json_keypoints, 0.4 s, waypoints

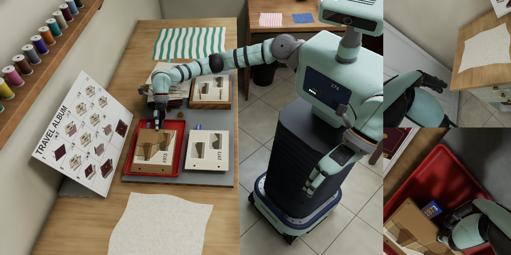R 663 -333 966, 63 75 -21, -15 -15 -98, 0, tips 13 36 103, 20 45 105, 6 46 104. L 497 260 1205, 0 0 -100, -100 0 0, 81, tips 13 10 103, 18 -89 104, 3 -90 105. Base. Camera 903 391 1798, -32 -58 -75, -82 56 -8
{"right": {"points": [588.3, -422.6, 991.5, 664.8, -331.0, 975.7, 661.8, -334.0, 956.2], "thumb": [12.9, 36.0, 103.5], "index": [20.3, 45.4, 105.1], "middle": [5.6, 46.0, 104.2]}, "left": {"points": [497.8, 259.8, 1324.9, 447.2, 259.5, 1205.0, 547.8, 259.7, 1204.8], "thumb": [12.7, 10.3, 103.3], "index": [17.8, -89.0, 104.3], "middle": [3.5, -89.5, 105.2]}, "base": [0.0, 0.0, 0.000]}

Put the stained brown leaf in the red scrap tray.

{"right": {"points": [589.7, -421.4, 995.7, 665.8, -330.2, 975.9, 662.0, -334.0, 955.3], "thumb": [12.7, 33.2, 104.2], "index": [20.4, 48.2, 105.4], "middle": [5.4, 48.5, 104.6]}, "left": {"points": [497.2, 259.6, 1325.1, 446.7, 259.2, 1205.2, 547.3, 259.4, 1205.1]}}
